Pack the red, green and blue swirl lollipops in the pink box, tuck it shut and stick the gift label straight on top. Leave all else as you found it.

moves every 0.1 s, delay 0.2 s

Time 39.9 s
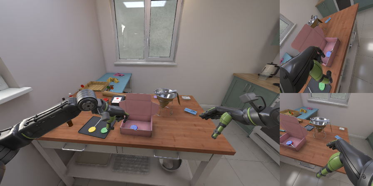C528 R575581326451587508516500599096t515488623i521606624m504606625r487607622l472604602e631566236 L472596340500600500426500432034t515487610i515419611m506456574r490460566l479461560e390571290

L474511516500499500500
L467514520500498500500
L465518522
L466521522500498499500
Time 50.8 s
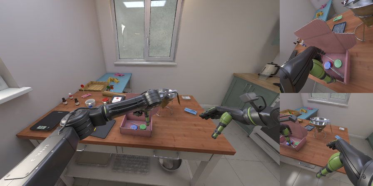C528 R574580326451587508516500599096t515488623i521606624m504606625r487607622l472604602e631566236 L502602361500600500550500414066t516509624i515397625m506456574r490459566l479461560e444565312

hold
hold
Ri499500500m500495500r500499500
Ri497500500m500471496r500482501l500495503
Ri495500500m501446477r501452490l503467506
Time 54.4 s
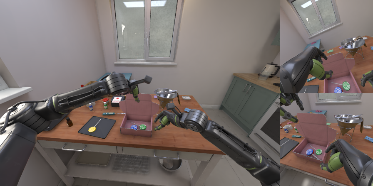C528 R520601347438578509514500599027t515517625i515574626m506544574r490541566l479540560e605592275 L496564367530589535502536407029t515485624i515425625m506456574r490460566l479461560e412553305

R490506502 L501505526508510496500i500497500m500500501
R497502500 L502507517506506497500i499494501r500500501
L502504508503503498500t500501500
Ll500499500
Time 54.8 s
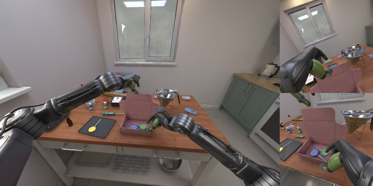C528 R511607349435575509514500599027t515518625i515575626m506544574r490540566l478539560e598598278 L495562380541582540489548413024t515481624i516427625m506457574r491460566l478461559e409558304

hold
L500499499501500500500
R500499499 L500499499
hold
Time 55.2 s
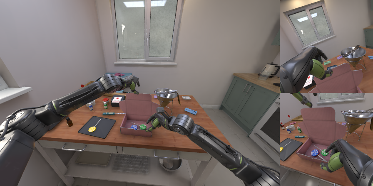C528 R511607349435575509514500599027t515518625i515575626m506544574r490540566l478539560e597598278 L496563381543580541488550414026t515482624i515425626m506456575r490460566l478461560e408560304

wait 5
L501498499
hold
hold
L500499498
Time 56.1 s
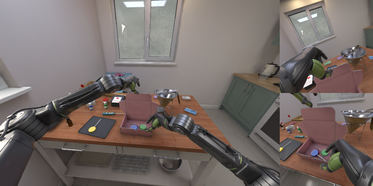C528 R511607349435575509514500599027t515518625i515575626m506544574r490540566l478539560e597598278 L496563381543580541488550414026t515482624i515425626m506456575r490460566l478461560e409560304

R499503498t500505500i500495500 L501503499t500495500i500506500
R496511497 L502511500
R494518497t500505500i500494500 L503518500i500506500e499507499
R492520499t500505500i500494500 L502522500t500496500i500507499
R493516500i500494500 L500519500
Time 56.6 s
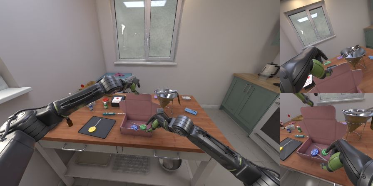C528 R511609349435576509514500599022t515521625i515572626m506544574r490540566l478539560e597600277 L496565381543580541488550414021t515478624i515429626m506456575r490460566l478461560e409561304

R495510499t500504500i500494500 L499515499t500497500i500506500
R498505499t499505500i500494500 L499507498t500496500
Rt499505500i500494500 Li500504500
Rt499505500i500494500 L500500500t500496500i501506500
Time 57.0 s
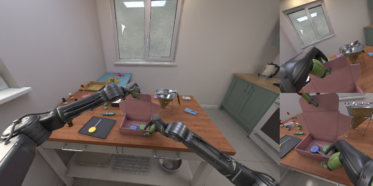C528 R508617349435575509514500599014t516526625i516565626m506544574r490540566l478539560e595604276 L497574382543580541488550414014t515475624i515435625m506456575r490460566l478461560e408566303

Rt500505500i501493500 Lt500496500
Rt500505500i501493500 Lt500496500i501505500
Rt500505500i501493500 Lt499496500i500505500
Rt500505500 L500499499t499496500i500505500
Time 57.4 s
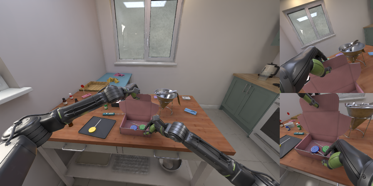C528 R508617349435576510514499599004t515532625i516558626m506544574r490540566l478539560e595604276 L497575382543580541488550414006t516470624i516441626m506456575r490460566l478461560e408567304

Rt500506500 L500500499t499496500i500505500
Rt500506500 L500501498504500499500t500495500i501504499
Rt501508497i501491497r500500499l501501499 L499502495511500498500t501496499i501506498m500500499
Rt502516493i503482493m500500497r500500497l501500497 L499503493516500498500t502487495i503515494m500500497r500500498l501500498
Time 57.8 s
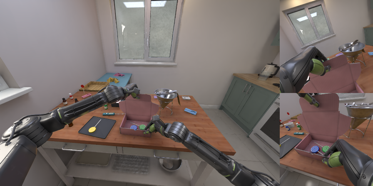C528 R508617349435576510514499599000t515537625i517552626m506544574r490540566l478539560e595604276 L497575382543580541488550414000t515466624i516445626m506456575r490460566l478461560e408567304

Rt503523489i505476488 L499504492518500497500t502479491i504521490r500500497
Rm500500497r500500497l501500497 L499505492519500497500t502478491i504522490m500500497l501500497
Rt502525490i504477489m501500497r500500497l501500497 L499506493519500497500t502478491i503519491m500500497r500500497
Rm501500497 L499506493519500497500t502479492m500500497r500500497l501500498e500535487
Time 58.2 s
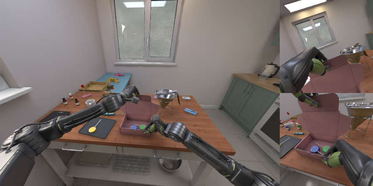C528 R508617349435576510514499599000t515538624i517549625m506544572r490540564l479539558e595604276 L497576380546569557490567427000t516465624i517449625m506456572r490460564l479461558e406576300

R499502498r500500497l500500498 L499507493519500497500m500500497l501500498
Rm500500497r500500497l500500498 L499507493519500497500m500500497r500500497l500500498
L499508494520499497500
Ri504478489m500500497r499500497l500501498 L499509494519499497500m500500497r500499497l500500498e516544478
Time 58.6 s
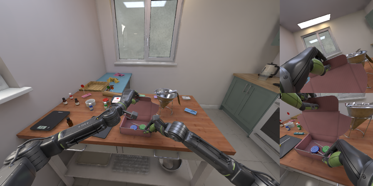C528 R508616349435576510514499599000t515538625i518549625m506545570r491540561l479539555e595603276 L496576377548549573493585448000t516464624i517450625m506456569r490460561l479461555e405590295

L499509494518500497500e519541477
Rm501500497r500501498 L498510496517499498500m500500497r500499498l500499498e521537478
L498512497516499498500e516526484
Rm501500497l500501499 L499513497516499498500e507510494
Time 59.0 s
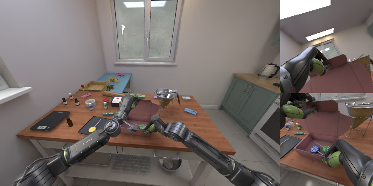C528 R508617349435576509514499599000t515538625i517549625m506546568r490540558l479540552e595604276 L496578375550525583497596473000t516463624i517450625m506456565r491459558l479460553e411608286

Rr499501498 L499513497516500498500i503520490m500499499r499499499l500499499
L499514497515500499500
L500515498510500499500
Rm500499498r500501499l500501499 L500515499t501484493i503521490r500499499
